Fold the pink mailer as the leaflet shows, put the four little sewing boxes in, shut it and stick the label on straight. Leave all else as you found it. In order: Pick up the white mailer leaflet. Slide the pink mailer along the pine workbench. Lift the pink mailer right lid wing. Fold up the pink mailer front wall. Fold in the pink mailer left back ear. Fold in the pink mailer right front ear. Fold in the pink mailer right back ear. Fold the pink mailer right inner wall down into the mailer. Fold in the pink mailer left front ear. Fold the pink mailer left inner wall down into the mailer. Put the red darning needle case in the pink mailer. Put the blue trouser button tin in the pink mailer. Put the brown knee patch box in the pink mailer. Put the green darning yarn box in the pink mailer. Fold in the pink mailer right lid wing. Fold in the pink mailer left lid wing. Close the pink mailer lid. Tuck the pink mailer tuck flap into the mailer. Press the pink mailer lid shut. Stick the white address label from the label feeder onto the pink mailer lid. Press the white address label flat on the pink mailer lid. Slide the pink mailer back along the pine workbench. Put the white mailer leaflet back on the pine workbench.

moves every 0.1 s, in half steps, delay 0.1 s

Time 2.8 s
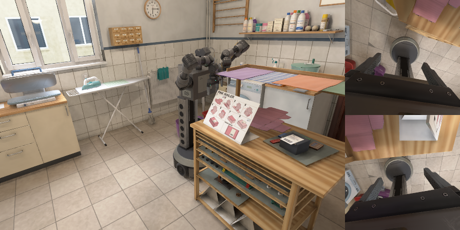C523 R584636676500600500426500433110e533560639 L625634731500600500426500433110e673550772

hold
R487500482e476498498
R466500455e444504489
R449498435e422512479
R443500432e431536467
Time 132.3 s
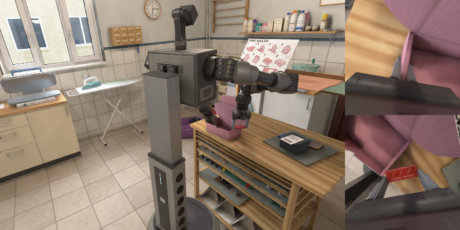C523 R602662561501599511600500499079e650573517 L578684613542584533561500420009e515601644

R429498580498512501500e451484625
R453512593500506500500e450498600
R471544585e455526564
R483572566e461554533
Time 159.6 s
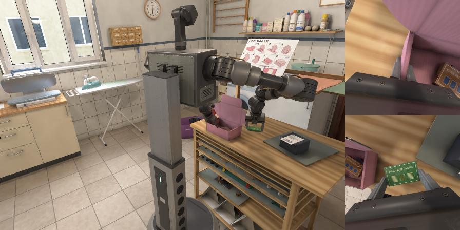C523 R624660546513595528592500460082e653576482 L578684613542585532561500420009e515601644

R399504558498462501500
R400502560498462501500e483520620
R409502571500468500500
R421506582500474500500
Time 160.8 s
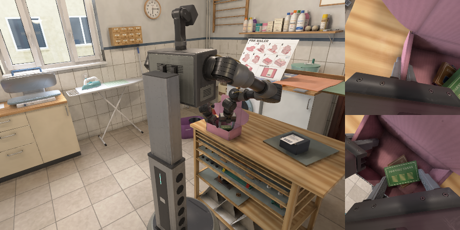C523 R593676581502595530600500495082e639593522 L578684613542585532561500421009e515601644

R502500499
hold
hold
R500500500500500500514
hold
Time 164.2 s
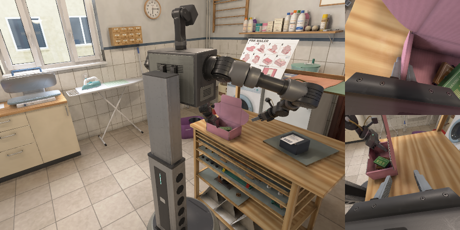C523 R639649570460556572583489555059e650577466 L578684613542585532561500420009e515601644

R445500526494496506500
R427502495492496507500
R419504490493496509500
R421502508493494509500
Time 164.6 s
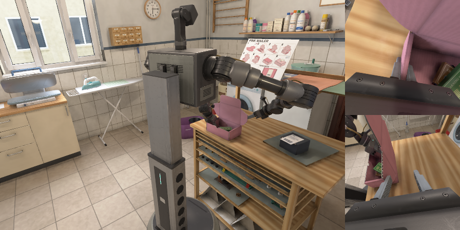C523 R628649573456557569582494557059e650580469 L578684613542585532560500420009e515601644

R430502530493494509500
R441502554494496506500
R456502566498498504500
R471500557e502512555
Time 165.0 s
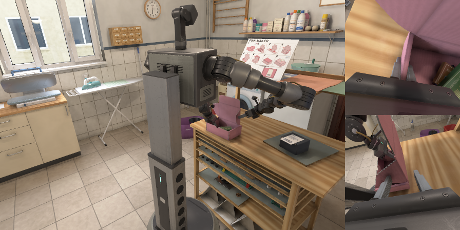C523 R615649581451558565580500560059e650584478 L578684613542585532561500421009e514601644

R486500534e502502531
Re501500509
R500500500
R502500499500500500480
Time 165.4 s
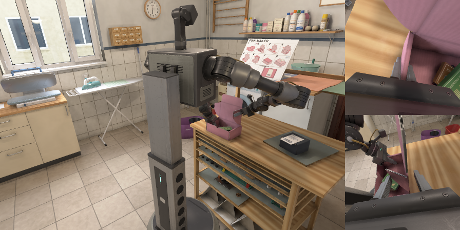C523 R613649585450557565580500560060e650584482 L578684613542585533561501421009e515601644

hold
R501500502
hold
hold
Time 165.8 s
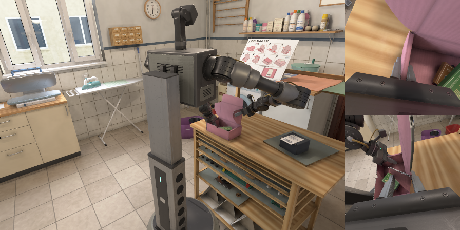C523 R613649585450557565580500561040e650584482 L578684613542585533561501421009e515601644

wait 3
R500500500500500500490 L502496499502502499515
R500500500500500500490 L502492499502502499521
R500500500500500500460 L502490499
L503488501500502500507
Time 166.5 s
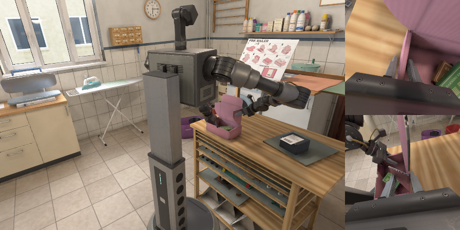C523 R613649585450557565579500561015e650584482 L578683613542585533560501420034e514601644

L505480501500510507500
L508472502502520515505e523476503
L511466503502526520500
L511466503501528521504
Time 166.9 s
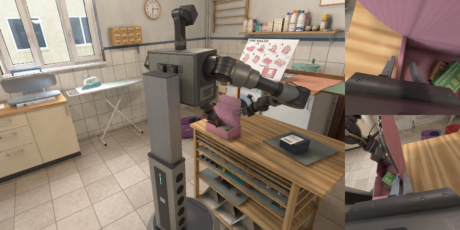C523 R613649585450557565579500561006e650584482 L579678613538588529550506414039e518597644

L507466500499530517500
L503464501498532515503
L498464501497532514500
L499462498496532512504
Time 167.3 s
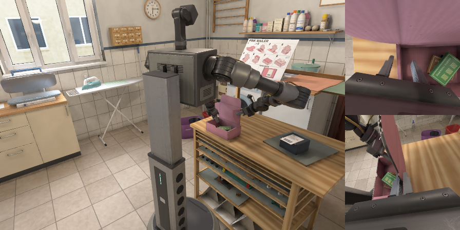C523 R613649585450557565579500561006e650584482 L580670613533593518527509404050e520590648

L498462497494532510500
L497464499494530510500
L497478499497520507500
hold
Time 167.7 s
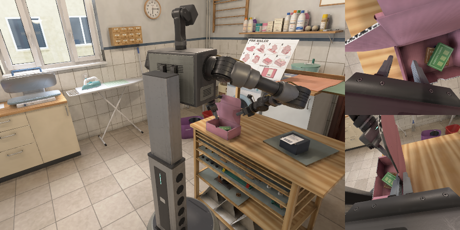C523 R613649585450557565579500561006e650584482 L580664613531595511510508401050e520584651

hold
hold
L489492509495514496500e467490527
L479484520489528490503
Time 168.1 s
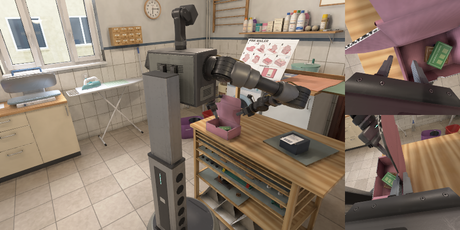C523 R613649585450557565579500561006e650584482 L579664613532595508506507400050e518584653

L471480526487536487500
L470480525486536485500
L472480524488536484500
L474480523488536484500
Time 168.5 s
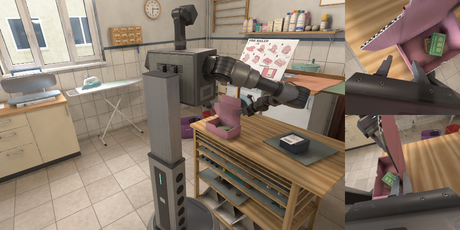C523 R613649585450557565579500561006e650584482 L574659618541591491481499402053e499582663

L478480522488534484500
L483480526488534484503
L493482532489534481500
L504484535491532477500
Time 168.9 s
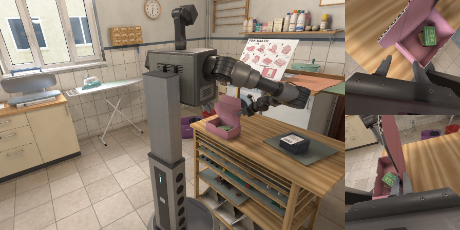C523 R613649585450557565580500561006e650584482 L571655625547583472455495411056e484580668

L514484538492530475500
L519484540491528473500
L519484540491528473500
L519484540492528472503e498492504
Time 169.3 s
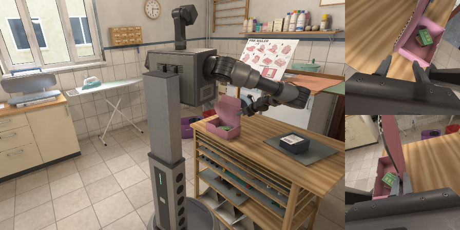C523 R613649585450557565580500561006e650584482 L574652632554573458439499421056e478580669

L519484540494528474500e507490503
L523484542492528475500
L540488544493526476500
L560490541495522480500
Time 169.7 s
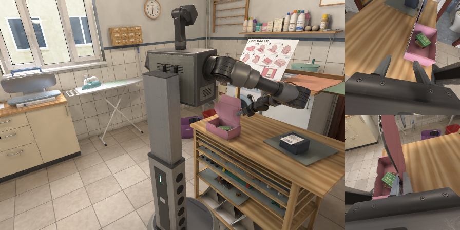C523 R613649585450557565580500561006e650584482 L580649641556559442424509435059e483578668

L569494506497512490500
L564498466496506498500
L524502439496504505500
L483502433495504508500
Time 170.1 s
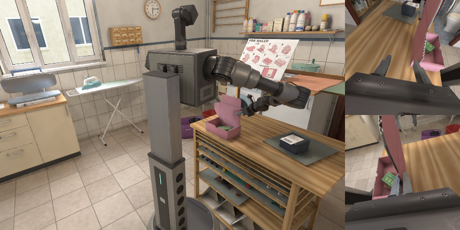C523 R613649585450557565579501561006e650584482 L590649636554557438421509439059e495580665

L465500430494504510500
L474502425493506509500
L500502423493506509500
L523502426493504509500
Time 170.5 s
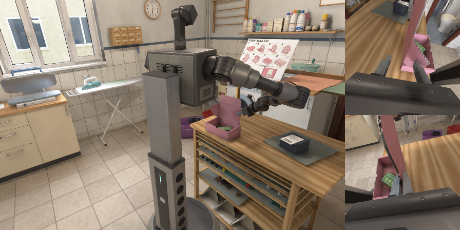C523 R612649585449557564578501562006e650584482 L585649623548558434419502442059e493582665

L544500434e550506482
L552500446498502501481
L537498468500504500500
L516498488500506500461
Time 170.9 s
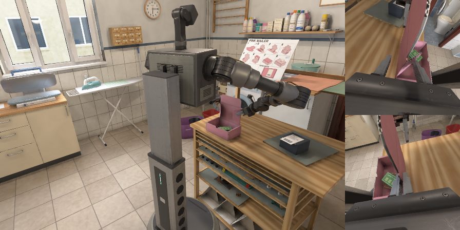C523 R613649585450557565579501561006e650584482 L593649612545558432417499444051e503583661

L504500500499508498500
L499500503499510498463
L499500503500510500500
L497500499500510500500
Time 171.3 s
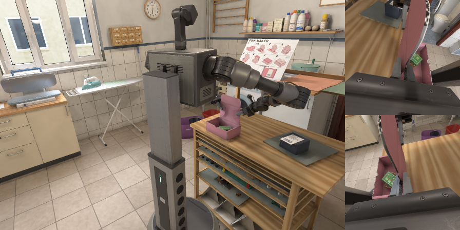C523 R613649585450557565579500561006e650584482 L594649612541557429414499449007e507582660

hold
hold
hold
R500500500500502500525 L500500500
L500500500
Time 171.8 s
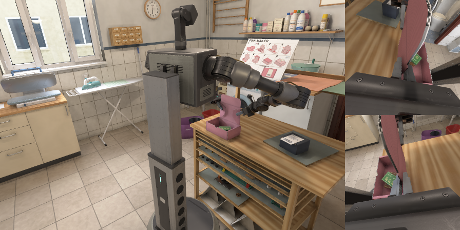C523 R613649585450557565579500561005e650584482 L594649612540557428413499451007e507581660

hold
R501500502
hold
hold
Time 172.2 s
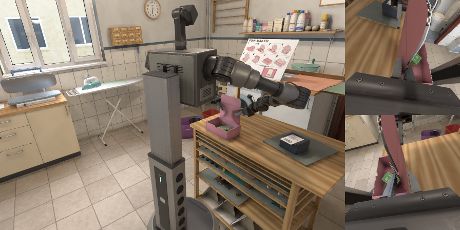C523 R613650585450557565580501560031e650584482 L594649612540557428413499451007e508581660

R512486486499500498503
R533460457
R545442443493500492506
R537444450482502485500
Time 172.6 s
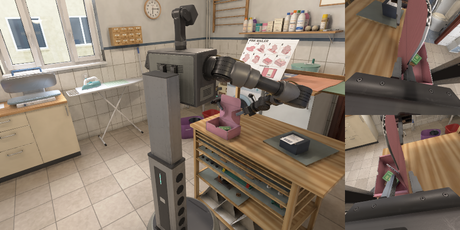C523 R618643578452560564580500560040e651578475 L594649612540557428413499451007e508581660

R519456470473502481505
R507466489468500477500
R499472498467500476505 L495502499504500495500
R498476501467500476500 L487504494511500484500
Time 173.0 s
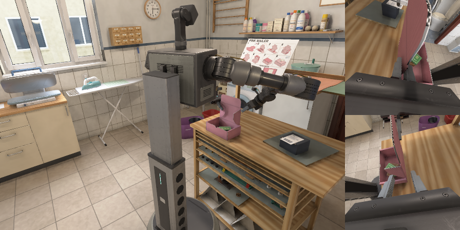C523 R621635574462577551580500559050e655568479 L594649612540558429413501451007e507581660

R499476498467502476505 L479504489520500474500
R498474497467502476500 L477506486522500471500
R490474503467502476508e504446600 L477508486522502471500
R473478514467500476500e496438621 L477510486521502469500
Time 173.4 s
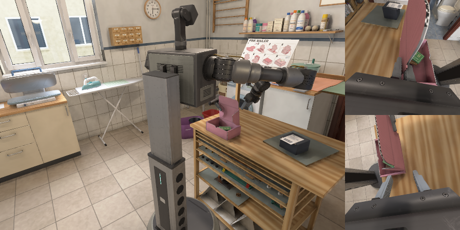C523 R620630574477592532581500558063e657559495 L590650609552558437415524453007e497584663

R452486529474500480506e485446630 L477510486521502469500
R424498545484500489500e476458624 L477512486522500471500
R408508553493500497506e466482618 L478514487522500471500
R402512554e459500611 L480516486520502472500
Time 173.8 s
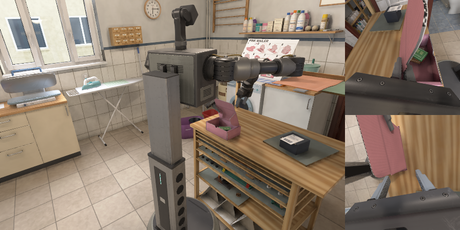C523 R609629580485597521581500558074e653551520 L587652607563555445422546457007e487590663

R402512554500500500505e453510605 L480516486522502471500
R402516554e448514601 L482518485522500471500
R417518540 L485514490517500478500
R438530509 L491508493
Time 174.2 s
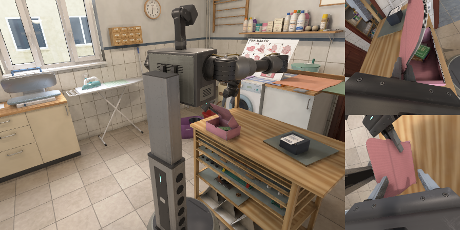C523 R587632592485597520581500558080e643554540 L583655604574548453435568466007e479595661

R460540484
R474546476502500499500
R482552481506500494500
R490558487509500488500 L503498501500500500500
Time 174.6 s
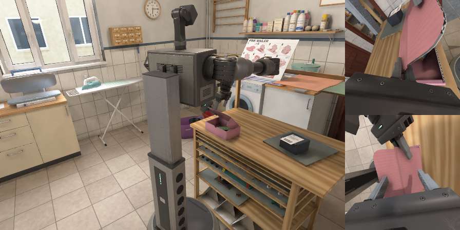C523 R581640590485597521582500558080e640561543 L582656604574548453436569468007e478596661

R501558497514500480500
R511550507519498473500
R521540511521498469500
R525530515521500469500e470512532 L500496500
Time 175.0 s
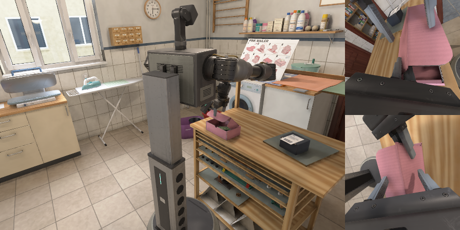C523 R582650590501594533580479557080e636569546 L582656604575548453436570468007e478596661

R522526513519500473500e470498536 L496500498501500495500
R509524504514500480500e471498534 L491508493511500484500
R499524498507500489500e477510521 L485516490516502476500
R495524496e486516508 L484520489518502475500
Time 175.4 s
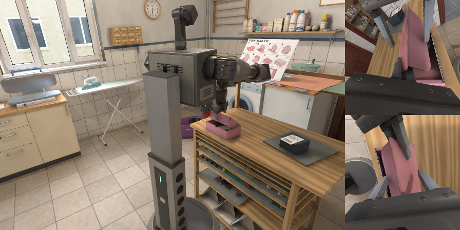C523 R584655591513590541576464554080e631569552 L582656604578544456441575471007e475599659

R495524496 L486522488518502475500
R498524497 L487524489519502477500
R499522498 L487524489519502477500
R500522500 L488524491519502477500
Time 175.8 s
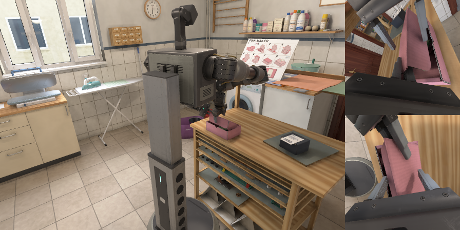C523 R582660590514590541576463554080e629574551 L580659603585535461456588481007e471606654

R499516498 L490520492515502482500
L491514493
R503500501
hold
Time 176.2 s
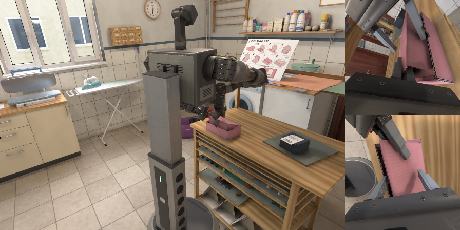C523 R582663590514590542576463554080e629576550 L579662602589528464465593488007e469609652

hold
R487500494493502509500 L495508496503504498500
R473504486485504521500 L494510494506504494500
R468506482481504527500 L494510494506502494500
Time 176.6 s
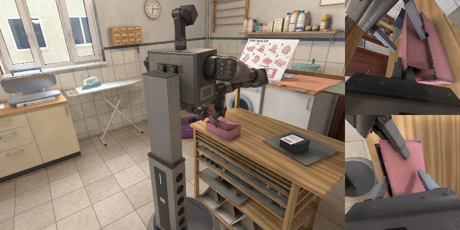C523 R579663589509593537579471554080e630576549 L579663601589527463467594489007e469610651

R475508485481502527500 L496508498506500494514
R485506490488502519500 L499506498505500497506
hold
hold
